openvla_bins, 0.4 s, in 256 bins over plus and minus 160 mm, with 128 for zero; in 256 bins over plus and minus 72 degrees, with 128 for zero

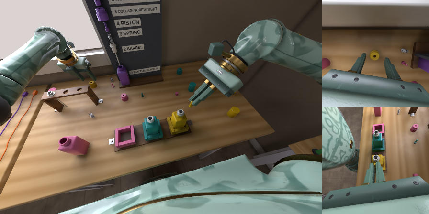R 111 -21 353, -58 66 47, -42 -74 52, 6. L -389 -154 574, 0 39 92, 100 -1 1, 53. Base. Camera 444, 0 -57 -82

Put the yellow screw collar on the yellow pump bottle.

108 136 127 128 128 128 13 128 139 147 128 128 128 122 128 128 128
